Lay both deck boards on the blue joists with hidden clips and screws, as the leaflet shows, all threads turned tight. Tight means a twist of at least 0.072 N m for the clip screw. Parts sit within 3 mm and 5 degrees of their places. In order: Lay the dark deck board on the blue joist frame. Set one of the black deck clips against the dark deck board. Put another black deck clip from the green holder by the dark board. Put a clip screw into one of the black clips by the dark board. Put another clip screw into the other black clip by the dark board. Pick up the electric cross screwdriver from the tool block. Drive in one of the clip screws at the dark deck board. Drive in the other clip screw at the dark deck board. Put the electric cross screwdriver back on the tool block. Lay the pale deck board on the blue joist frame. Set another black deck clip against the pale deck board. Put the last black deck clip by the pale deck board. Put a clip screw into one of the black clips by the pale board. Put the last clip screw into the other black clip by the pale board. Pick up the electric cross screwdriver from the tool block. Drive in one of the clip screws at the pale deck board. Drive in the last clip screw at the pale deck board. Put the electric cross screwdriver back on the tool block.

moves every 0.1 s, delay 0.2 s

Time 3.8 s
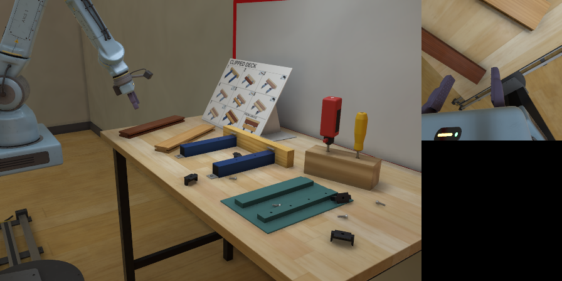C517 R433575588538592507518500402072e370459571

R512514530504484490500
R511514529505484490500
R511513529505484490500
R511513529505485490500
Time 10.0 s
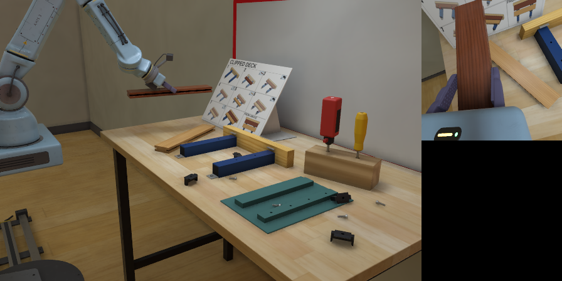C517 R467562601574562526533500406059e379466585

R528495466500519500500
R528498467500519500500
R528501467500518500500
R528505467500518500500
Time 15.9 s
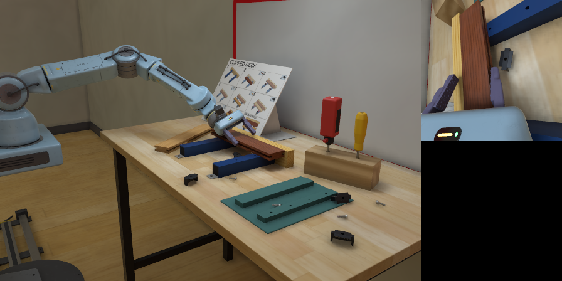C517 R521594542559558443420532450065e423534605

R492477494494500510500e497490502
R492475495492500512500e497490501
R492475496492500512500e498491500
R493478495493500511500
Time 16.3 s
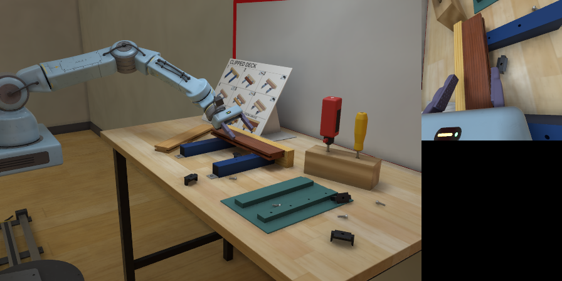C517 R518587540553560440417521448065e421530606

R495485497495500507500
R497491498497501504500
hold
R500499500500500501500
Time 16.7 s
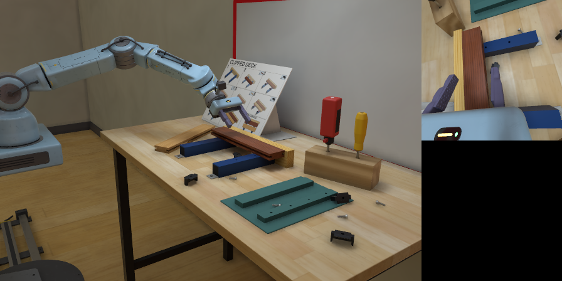C517 R515578538544561434416502446065e420526606

hold
hold
R501499499500498500491
R501499497500495500500
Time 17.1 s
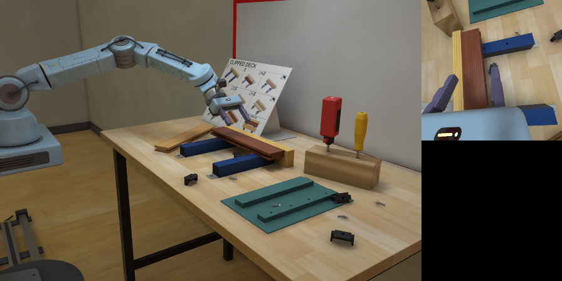C517 R515577538542561433415500447065e420526605

R501500493500491499500
R502502491500488499500
R502504490500485499500
R502506490500483499500
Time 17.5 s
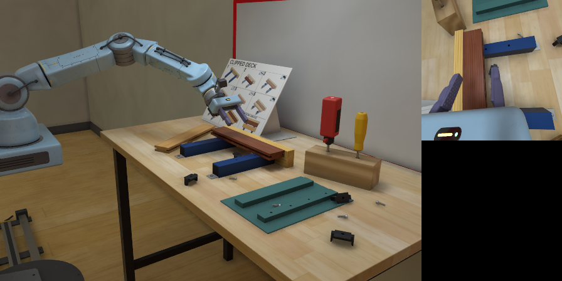C517 R515577537548561436420500440056e420523604

R502507492499482499500
R502508492499482499500
R502510493500483499500
R502510493500483499500
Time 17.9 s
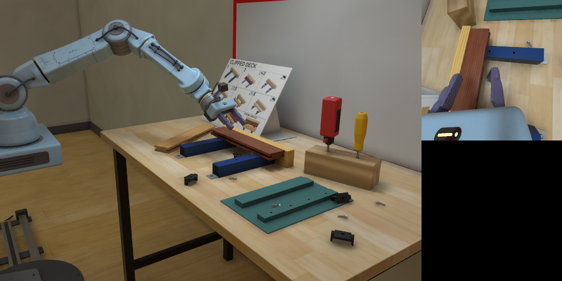C517 R516579533562560450437501422056e420512593

R502510495500482499500
R502510495500482499500
R501511494500482499500
R501511495500482499500e499498451
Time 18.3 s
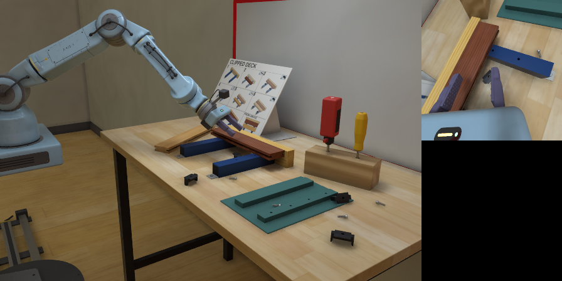C517 R517583530573559465456500410056e420504575

R501511496500482499500e499502455
R500512497500482500500e499506454
R500513495500482500500
R500513495500483499500
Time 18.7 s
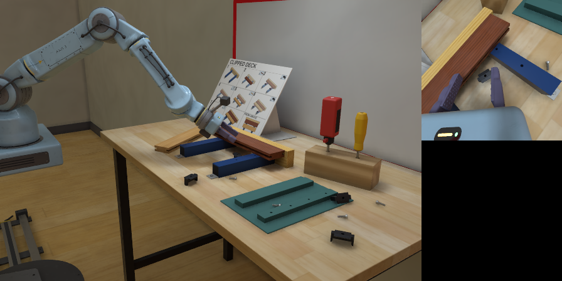C517 R517588529581557488485500401056e420502555

R500512496500484499500
R500511497500486500500
R499508497500490500500
R499505498501494500500
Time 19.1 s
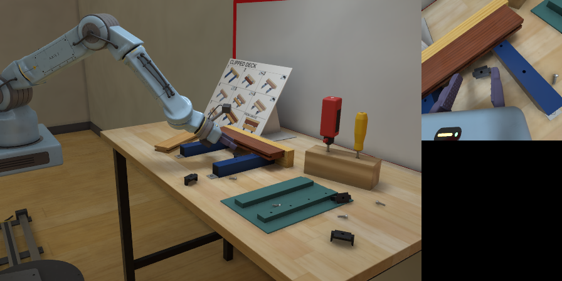C517 R517593528582556509511500401056e419507536

R500503499501497500500
R500501499500499500500
hold
hold
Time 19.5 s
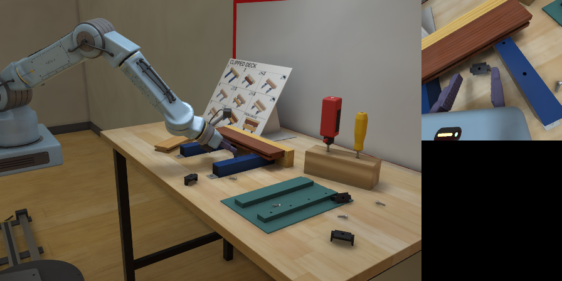C517 R517595527581556518522500402056e418510528

R503507502
R506513504
R507517504
R506515503
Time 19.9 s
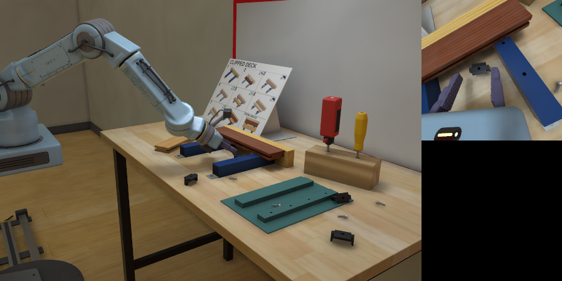C517 R518596527581556518522500402056e419511529

R504511504
R502507505
R500502503
Re499500497
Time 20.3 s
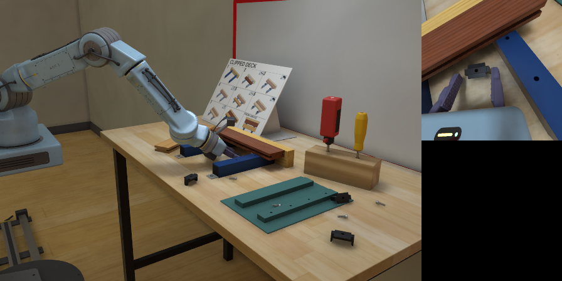C517 R520603529581556518522500403056e422517530

hold
R500501499500500500460
R500501501500500500460
R500500500500500500460
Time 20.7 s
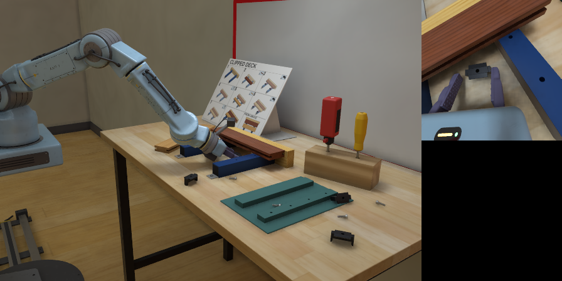C517 R520603530581556518522500402056e422517530

R500499500500500500460
R500500500500500500490
R500500500500500500490
R500500500500500500490
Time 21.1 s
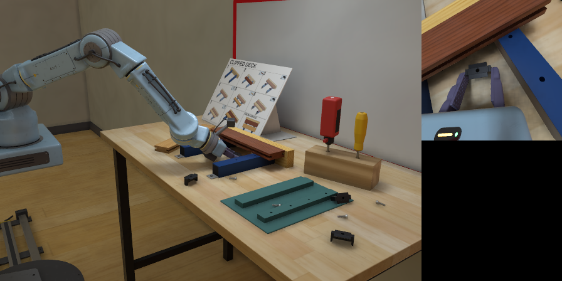C517 R520603530581556518522500402043e422517530

hold
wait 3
R500496500
R500492500
R500485500
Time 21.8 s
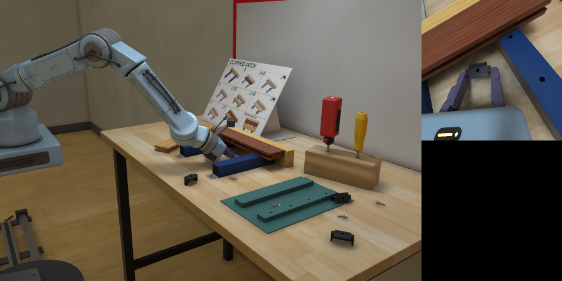C517 R520603530581556518522500403042e422517530

R500481500
R500483500
R500490500
R500495500
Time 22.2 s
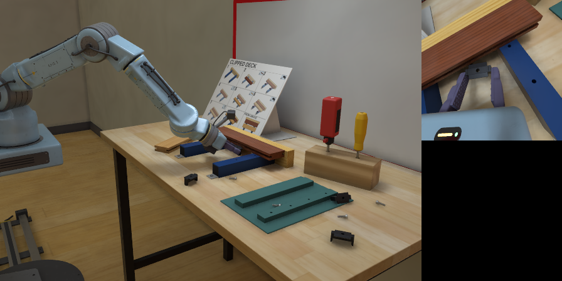C517 R520596530581556518522500402042e420513530

hold
hold
hold
R498497504500499500500
R494493508500496500500
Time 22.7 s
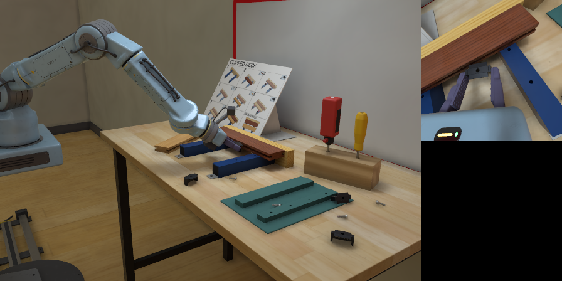C517 R520594530581556518522500402042e419511530

R488487517500493500500
R483484524500490500500
R477488533500488500500e489481500
R473495537500486500500
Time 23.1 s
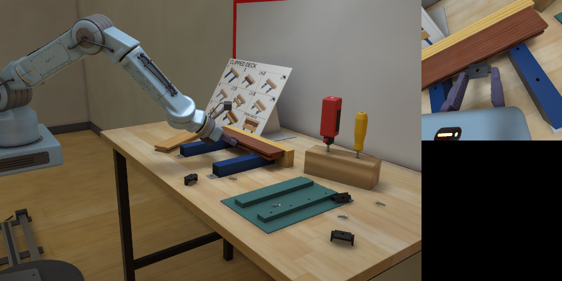C517 R517590535580556524529500404042e417508530

R474503535500487500500
R479509531500488500500
R486510521501491501500
R491508512501495501500
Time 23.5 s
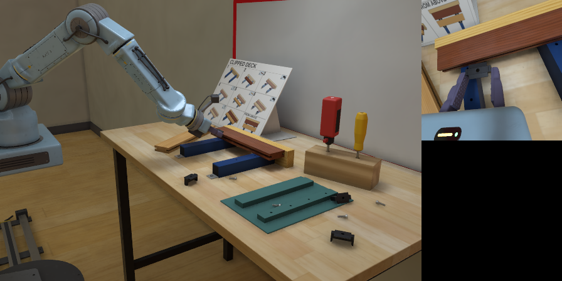C517 R506589550574556539547499412042e414501531

R496505505500498500500
hold
R500500500
hold
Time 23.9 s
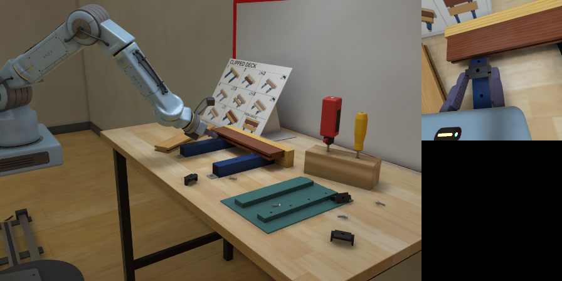C517 R503592555570556544553500415042e414501532

R500500501
R502501503
R504503507500499500500
R505504508
R504504508
R502505505
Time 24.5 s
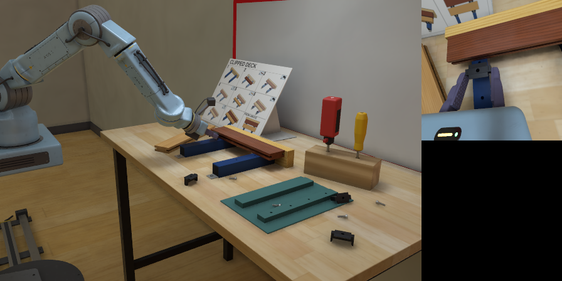C517 R503593556570556544554500416042e415502532

R501507502
R501508500
R502507501
R505505503
